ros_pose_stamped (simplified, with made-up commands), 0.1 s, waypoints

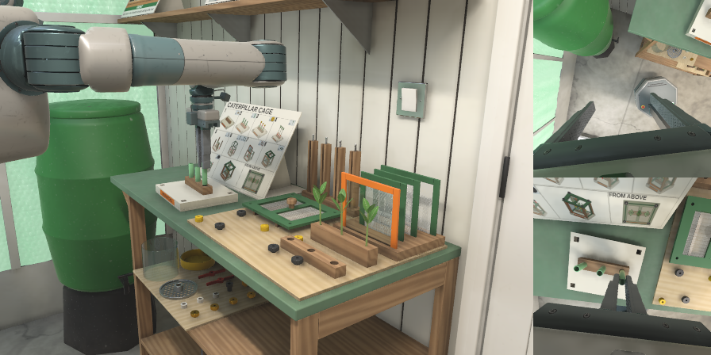R 601 -140 120, 0 0 -100, -43 -90 0, 15. L 396 420 339, 0 0 -100, 0 -100 0, 128. Base. Camera -484 -1012 456, 83 50 -26, 52 -86 0
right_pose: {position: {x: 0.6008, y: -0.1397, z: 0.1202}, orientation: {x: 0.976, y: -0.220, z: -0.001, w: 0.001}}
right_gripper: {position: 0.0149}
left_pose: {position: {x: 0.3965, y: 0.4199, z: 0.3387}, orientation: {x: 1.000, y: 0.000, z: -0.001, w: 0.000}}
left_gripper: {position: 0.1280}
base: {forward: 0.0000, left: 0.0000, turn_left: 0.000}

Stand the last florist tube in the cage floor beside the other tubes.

right_pose: {position: {x: 0.6005, y: -0.1404, z: 0.1109}, orientation: {x: 0.977, y: -0.213, z: -0.001, w: 0.002}}
right_gripper: {position: 0.0000}
left_pose: {position: {x: 0.3966, y: 0.4200, z: 0.3386}, orientation: {x: 1.000, y: 0.000, z: -0.001, w: 0.000}}
base: {forward: 0.0000, left: -0.0002, turn_left: 0.001}
